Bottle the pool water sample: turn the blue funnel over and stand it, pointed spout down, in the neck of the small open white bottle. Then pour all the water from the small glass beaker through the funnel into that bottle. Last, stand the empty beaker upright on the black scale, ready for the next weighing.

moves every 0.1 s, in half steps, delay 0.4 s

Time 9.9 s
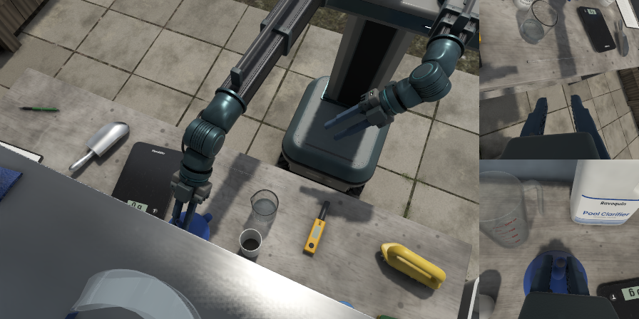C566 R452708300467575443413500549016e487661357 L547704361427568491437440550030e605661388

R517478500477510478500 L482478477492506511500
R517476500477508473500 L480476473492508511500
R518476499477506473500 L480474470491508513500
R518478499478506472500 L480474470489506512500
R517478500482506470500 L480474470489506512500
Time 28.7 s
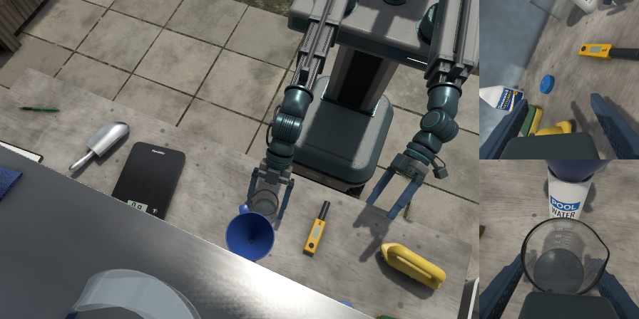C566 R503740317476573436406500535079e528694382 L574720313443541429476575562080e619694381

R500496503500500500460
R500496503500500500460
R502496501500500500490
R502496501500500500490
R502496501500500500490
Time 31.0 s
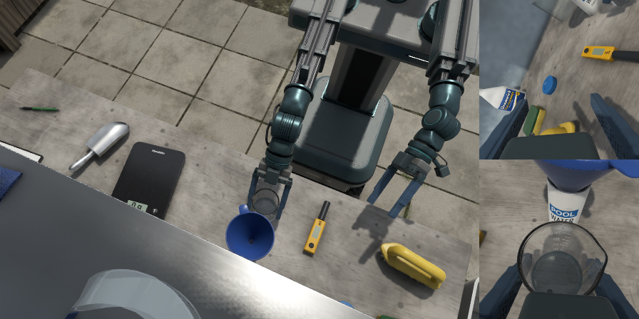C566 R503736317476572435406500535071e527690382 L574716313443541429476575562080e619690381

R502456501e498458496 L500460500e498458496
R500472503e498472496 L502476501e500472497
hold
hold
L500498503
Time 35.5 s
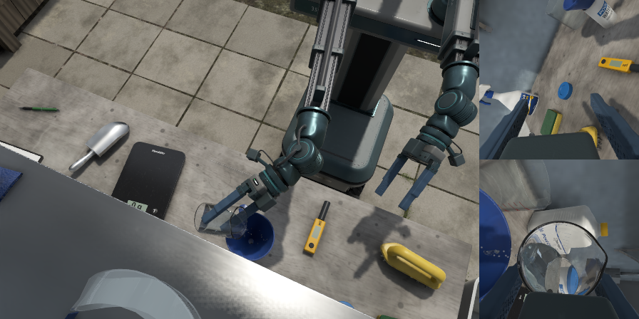C566 R474695299419533451461408503071e532674354 L574700313443541429476575562080e619674381

R502496501506498505500
R503496502506498505500
R503496502506498505500
R503496502508498506500
R503496502508500506500
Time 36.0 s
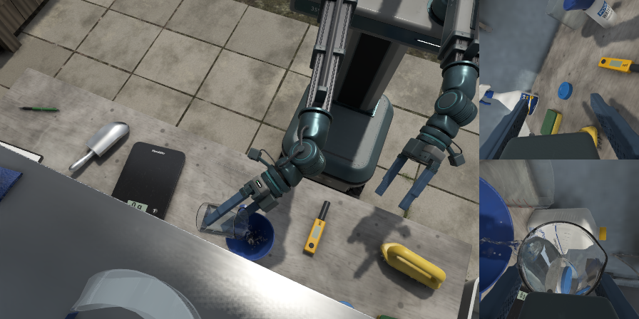C566 R475695299419533452466406495071e533674353 L574700313443541429476575562080e619674381

R503496502506500505500
R502496501506498505500
R502494501508498506500
R503494502508498506500
R503496502508498506500
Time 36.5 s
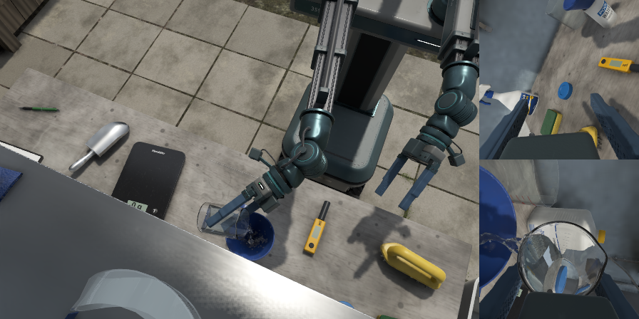C566 R475695299418533453470406487071e534674353 L574700313443541429476575562080e619674381

R500496503508498506500
R500496503508500506500
R503494502508500506500
R503494502510498507500
R503494502511498508500
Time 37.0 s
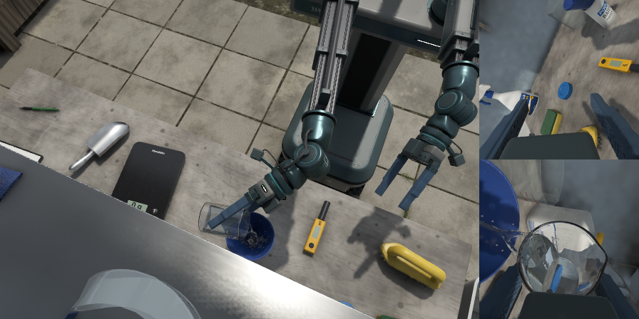C566 R476695298417532454475405479071e535674352 L574700313443541429476575562080e619674381

R503494502511500508500
R503494502513500509500
R503494502516498509500
R506492502517498510500
R506488502519500514500
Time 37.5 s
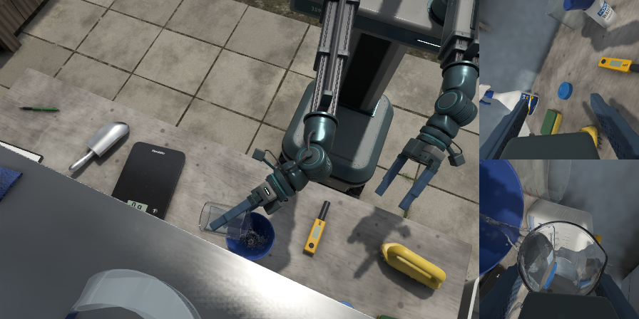C566 R476694298416532456481407470071e536674351 L574700313443541429476575562080e619674381

R506484502523502517500
R508480503523502519500
R509478501525502520500
R509476501526504522500
R509476501525504520500
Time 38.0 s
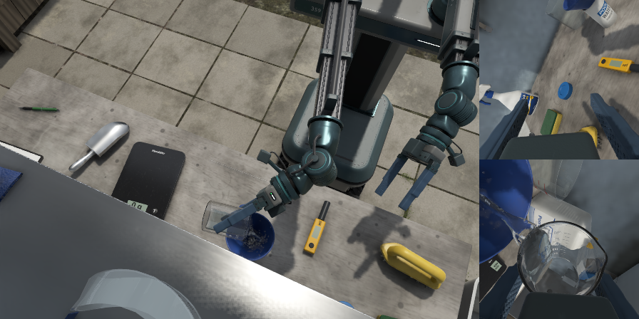C566 R477693298413530461490411455071e538674348 L574700313443541429476575562080e619674381

R508478503520504517500
R508480503517506515500
R506482502512504511500
R503488502507502508500
R500492503
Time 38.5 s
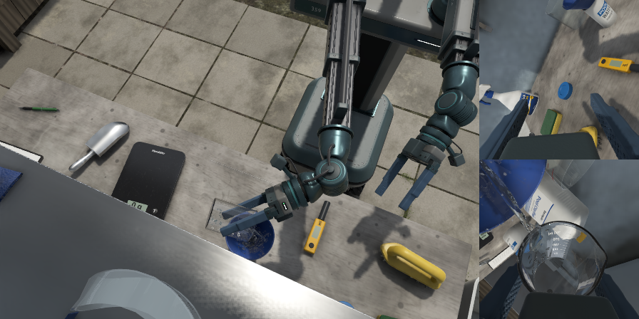C566 R480688298407522469504424435071e543674342 L574700313443541429476575562080e619674381

R500496503502500501500
hold
R502496501
hold
hold
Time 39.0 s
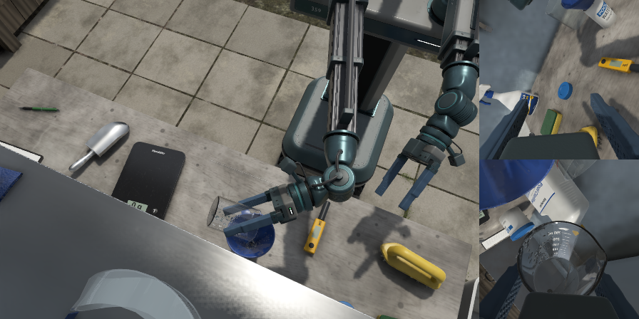C566 R481685298405517474508432427071e545674340 L574700313443541429476575562080e619674381

hold
hold
hold
hold
hold
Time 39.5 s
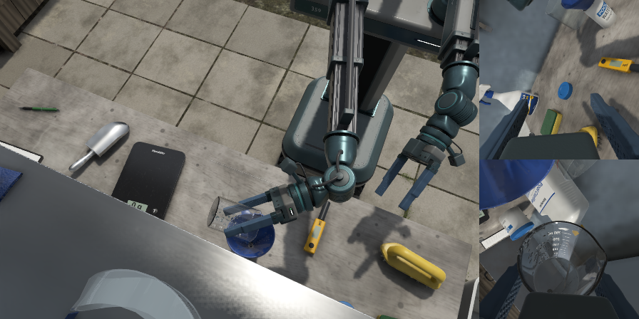C566 R481685298405517474508432427071e545674339 L574700313443541429476575562080e619674381

hold
hold
hold
hold
hold
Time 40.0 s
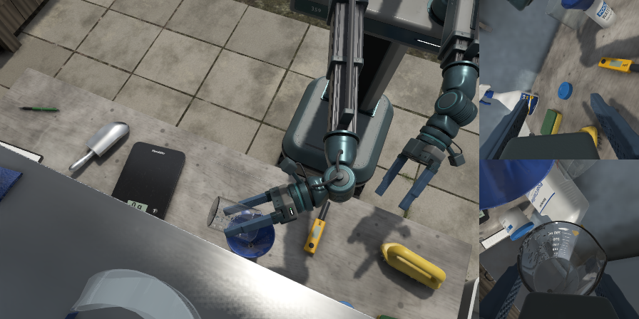C566 R481685298405517474508432427071e545674339 L574700313443541429476575562080e619674381

hold
hold
hold
hold
hold
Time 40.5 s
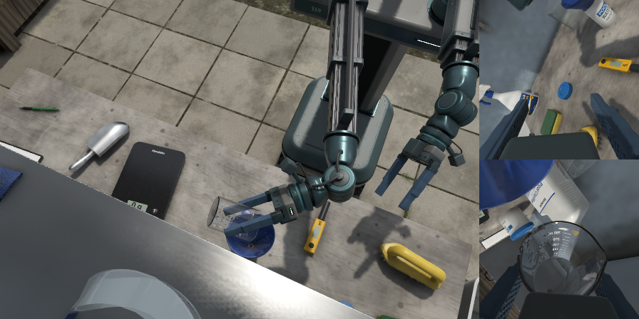C566 R481685298405517474508432427071e545674339 L574700313443541429476575562080e619674381

hold
hold
hold
hold
hold
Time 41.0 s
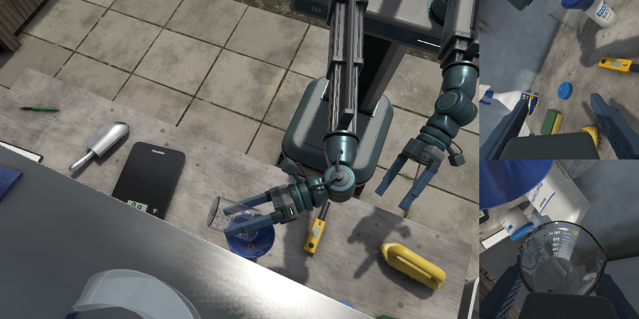C566 R481685298405517474508432427071e545674339 L574700313443541429476575562080e619674381

hold
hold
hold
hold
hold
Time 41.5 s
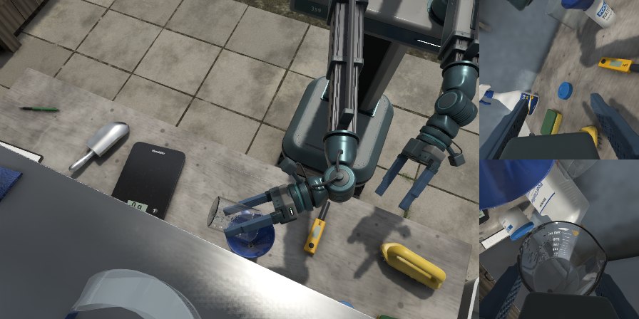C566 R481685298405517474508432427071e545674339 L574700313443541429476575562080e619674381

hold
hold
hold
hold
hold
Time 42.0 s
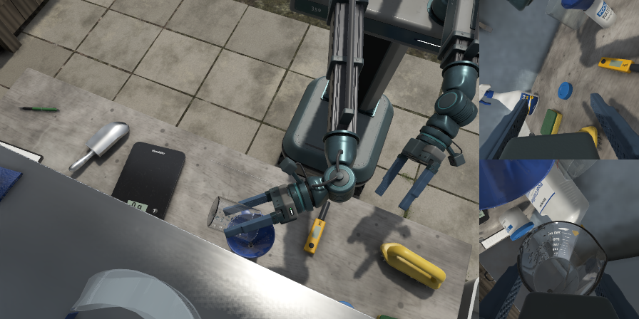C566 R481685298405517474508432427071e545674339 L574700313443541429476575562080e619674381

hold
hold
hold
hold
hold
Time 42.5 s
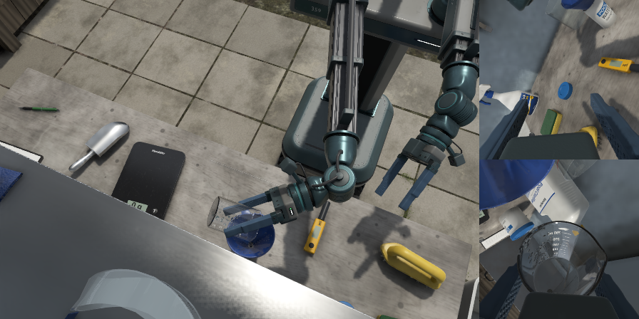C566 R481685298405517474508432427071e545674339 L574700313443541429476575562080e619674381

hold
hold
hold
hold
hold
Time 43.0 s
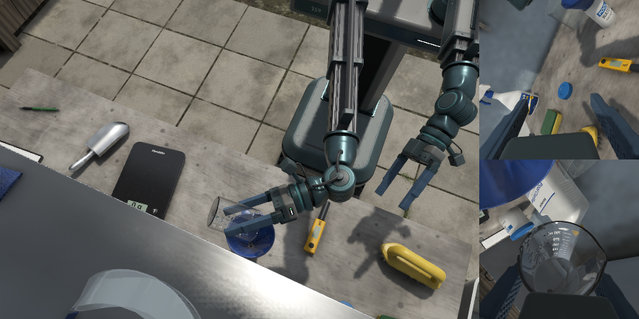C566 R481685298405517474508432427071e545674339 L574700313443541429476575562080e619674381

hold
hold
hold
hold
hold
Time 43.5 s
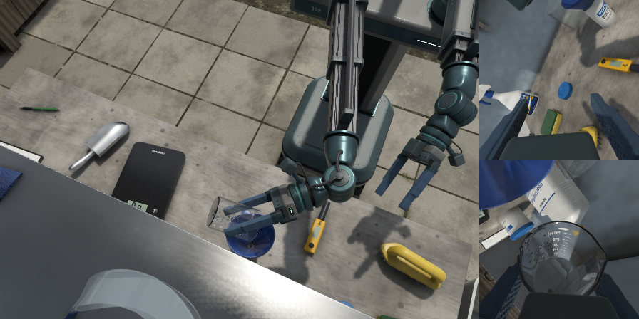C566 R481685298405517474508432427071e545674339 L574700313443541429476575562080e619674381

hold
hold
hold
hold
hold
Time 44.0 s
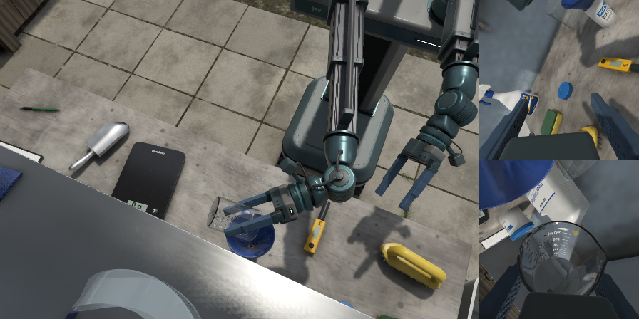C566 R481685298405517474508432427071e545674339 L574700313443541429476575562080e619674381

hold
hold
hold
hold
hold
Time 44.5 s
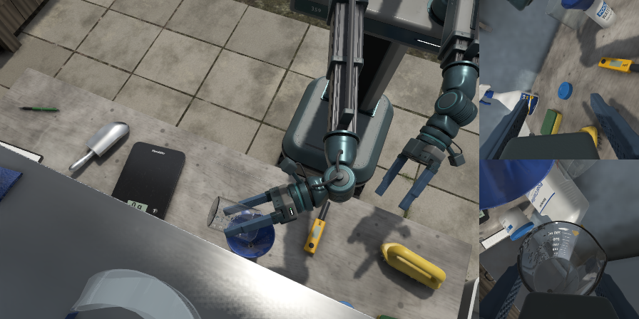C566 R481685298405517474508432427071e545674339 L574700313443541429476575562080e619674381

hold
hold
hold
hold
hold
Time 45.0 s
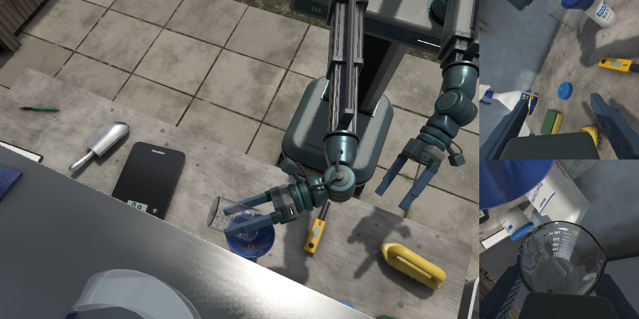C566 R481685298405517474508432427071e545674339 L574700313443541429476575562080e619674381

hold
hold
hold
hold
hold
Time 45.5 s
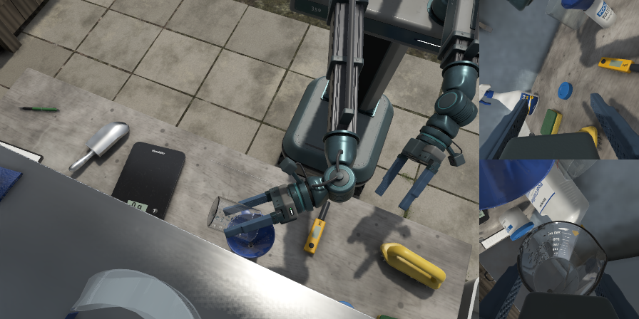C566 R481685298405517474508432427071e545674339 L574700313443541429476575562080e619674381

hold
hold
hold
hold
hold
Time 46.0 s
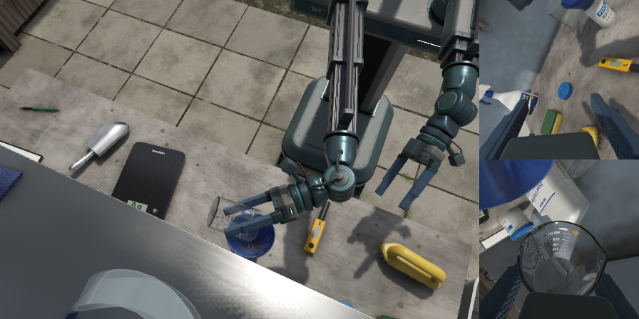C566 R481685298405517474508432427071e545674339 L574700313443541429476575562080e619674381

hold
hold
hold
hold
hold
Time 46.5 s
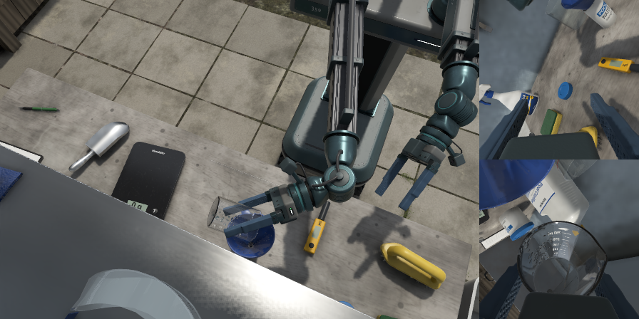C566 R481685298405517474508432427071e545674339 L574700313443541429476575562080e619674381

hold
hold
hold
hold
hold
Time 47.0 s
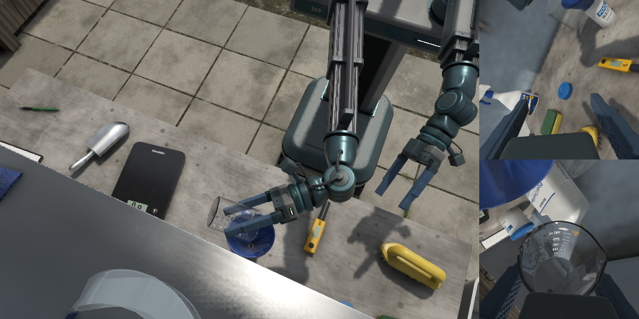C566 R481685298405517474508432427071e545674339 L574700313443541429476575562080e619674381

hold
hold
hold
hold
hold
